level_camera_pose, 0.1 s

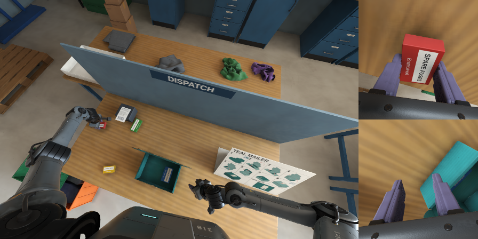R 90 797 -102, -32 94 11, -86 -24 -45, 44. L -618 875 296, -34 94 2, -5 0 -100, 49. Base. Head 10 69. Camera 1720, 0 93 36, 100 0 0
R522699224468594511414476455044 L345719324466594502495500400049 B500500500 E500500

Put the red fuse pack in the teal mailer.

L345711324466594502495500400039
